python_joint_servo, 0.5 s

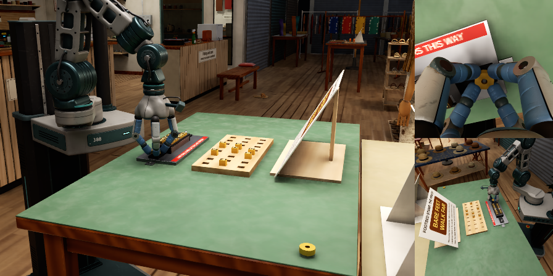R joints 36 -67 0 139 0 40 158, 410 33 36, 0 0 -100, -60 -80 0, 21, tips 0 -19 157, 20 0 157, 0 21 157, -20 0 157. Torso joints 577. Base. Camera 1358 -717 400, -68 69 -27, 71 70 0
arm.servo_j([0.630, -1.175, 0.003, 2.428, 0.000, 0.706, 2.761])
arm.gripper.move(0.021)
arm.move_thumb(0.000, -0.019, 0.157)
arm.move_index(0.020, 0.000, 0.157)
arm.move_middle(0.000, 0.021, 0.157)
arm.move_ring(-0.020, 0.000, 0.157)
torso.move(0.577)
base.move(0.000, 0.000, 0.000)

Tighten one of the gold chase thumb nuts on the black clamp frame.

arm.servo_j([0.624, -1.168, 0.000, 2.432, 0.002, 0.706, 2.815])
arm.gripper.move(0.029)
arm.move_thumb(0.000, -0.023, 0.157)
arm.move_index(0.024, 0.000, 0.157)
arm.move_middle(0.000, 0.025, 0.157)
arm.move_ring(-0.023, 0.000, 0.157)
